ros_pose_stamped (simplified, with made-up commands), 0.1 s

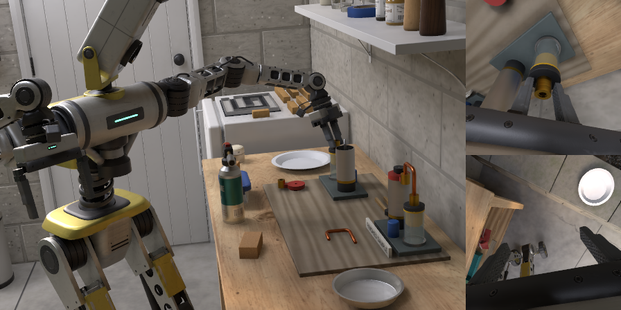R 339 -360 346, 22 -1 -97, -9 -100 -1, 110. L 238 746 150, 37 -2 -93, 4 100 0, 31. Base. Camera 1368 -1006 772, -64 71 -29, 75 65 -8
right_pose: {position: {x: 0.3391, y: -0.3602, z: 0.3460}, orientation: {x: 0.993, y: -0.044, z: 0.112, w: 0.002}}
right_gripper: {position: 0.1100}
left_pose: {position: {x: 0.2380, y: 0.7465, z: 0.1501}, orientation: {x: 0.022, y: 0.981, z: -0.004, w: 0.191}}
left_gripper: {position: 0.0310}
base: {forward: 0.0000, left: 0.0000, turn_left: 0.000}

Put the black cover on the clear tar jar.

right_pose: {position: {x: 0.3392, y: -0.3601, z: 0.3461}, orientation: {x: 0.993, y: -0.044, z: 0.112, w: 0.002}}
left_pose: {position: {x: 0.2381, y: 0.7464, z: 0.1496}, orientation: {x: 0.022, y: 0.981, z: -0.004, w: 0.191}}
left_gripper: {position: 0.0375}
base: {forward: 0.0000, left: 0.0001, turn_left: 0.000}
